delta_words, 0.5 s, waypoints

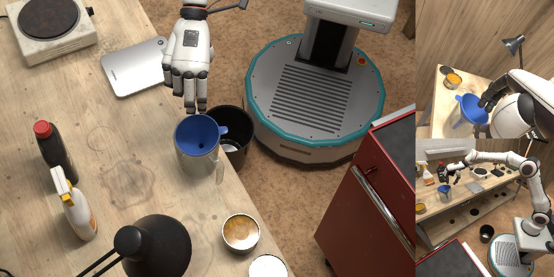R -29 1040 715, -1 96 -27, -13 -26 -96, 34, tips 21 39 177, 33 94 178, 9 94 178, -14 57 94, -30 55 85. Camera 2148, -1 86 50, 100 1 0

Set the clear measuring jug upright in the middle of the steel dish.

R up 18 away 7 tipaway 0 open 1t500500500i500500500m500500500r500500500l500500500
